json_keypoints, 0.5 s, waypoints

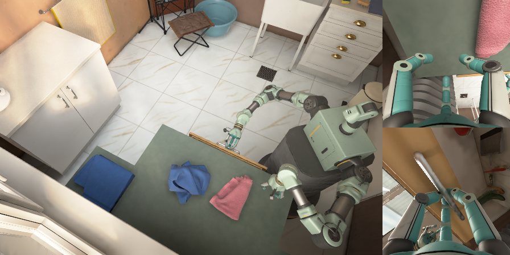R 521 -195 719, 60 72 -34, -77 42 -47, 0, tips 0 -7 147, 5 2 146, -4 2 146. L 405 156 907, 1 0 -100, 97 -26 1, 59, tips 0 37 147, 32 -18 147, -32 -19 146. Base. Camera 906 403 2183, -10 -48 -87, -98 21 0
{"right": {"points": [448.4, -281.2, 759.3, 528.4, -198.7, 723.4, 513.0, -190.3, 713.9], "thumb": [0.0, -7.2, 147.4], "index": [5.1, 1.7, 146.5], "middle": [-4.5, 1.7, 145.7]}, "left": {"points": [403.7, 156.3, 1027.4, 442.4, 146.1, 907.6, 366.6, 166.5, 907.1], "thumb": [0.0, 37.5, 146.5], "index": [32.3, -18.4, 146.5], "middle": [-32.2, -18.7, 146.5]}, "base": [0.0, 0.0, 0.000]}

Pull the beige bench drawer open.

{"right": {"points": [348.1, -399.0, 757.4, 445.1, -326.0, 731.3, 395.4, -298.8, 701.3], "thumb": [0.0, 24.1, 124.8], "index": [-29.5, -17.4, 113.0], "middle": [28.2, -16.4, 113.5]}, "left": {"points": [403.3, 155.8, 1027.6, 442.2, 145.6, 907.9, 366.1, 166.1, 907.4], "thumb": [0.0, 37.6, 146.5], "index": [32.5, -18.4, 146.5], "middle": [-31.4, -18.0, 146.4]}, "base": [0.1, 0.1, 0.001]}
